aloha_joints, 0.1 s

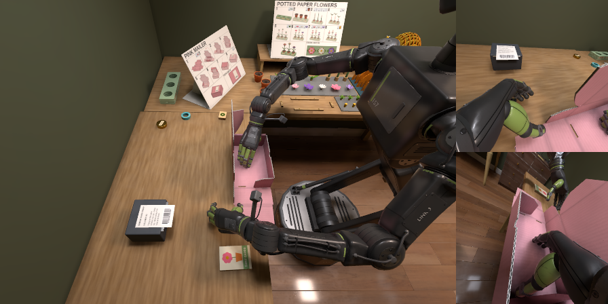R joints 59 32 -77 87 77 -48 -22, 496 -41 794, 2 2 -100, 36 93 3, 96, tips 15 -13 122, 21 106 124, 3 109 125, -12 107 122, -27 102 104. L joints 37 33 -24 68 77 -56 13, 605 221 835, -4 -71 -71, -100 -1 7, 70, tips 15 -4 124, 21 -89 125, 4 -89 125, -13 -90 122, -28 -90 109. Torso joints 405. Base. Camera 619 548 1533, -2 -63 -77, -100 0 2
[0.643, 0.578, -0.414, 1.183, 1.344, -0.972, 0.235, 0.73, 0.015, -0.004, 0.124, 0.021, -0.089, 0.125, 0.004, -0.089, 0.125, -0.013, -0.090, 0.122, -0.028, -0.090, 0.109, 1.024, 0.558, -1.338, 1.520, 1.343, -0.833, -0.377, 1.00, 0.015, -0.013, 0.122, 0.021, 0.106, 0.124, 0.003, 0.109, 0.125, -0.012, 0.107, 0.122, -0.027, 0.102, 0.104, 0.405, 0.000, 0.000, 0.000]

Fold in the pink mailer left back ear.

[0.706, 0.479, -0.459, 1.090, 1.271, -0.924, 0.264, 0.73, 0.015, -0.004, 0.124, 0.021, -0.089, 0.125, 0.004, -0.089, 0.125, -0.013, -0.090, 0.122, -0.028, -0.092, 0.109, 1.021, 0.541, -1.354, 1.491, 1.336, -0.848, -0.373, 1.00, 0.016, -0.010, 0.124, 0.021, 0.106, 0.124, 0.002, 0.110, 0.126, -0.012, 0.107, 0.122, -0.028, 0.105, 0.102, 0.405, 0.000, 0.000, 0.000]
